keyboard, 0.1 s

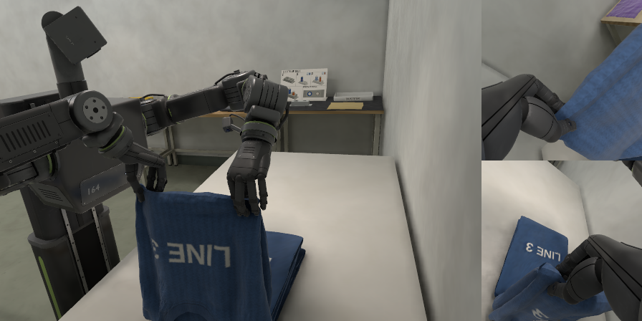R -206 279 608, -2 100 -6, 75 6 66, 5, tips 12 24 105, 18 41 105, 4 42 107, -11 40 103, -24 40 92. L -16 278 517, -2 100 -7, 39 8 92, 3, tips 15 -27 104, 18 -43 106, 6 -43 106, -11 -39 103, -24 -40 92. Base. Camera 583, -3 34 94, 100 8 0

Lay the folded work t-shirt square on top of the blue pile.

R> d3 f6 w6 q1 x5 L> d3 f5 w7 x3
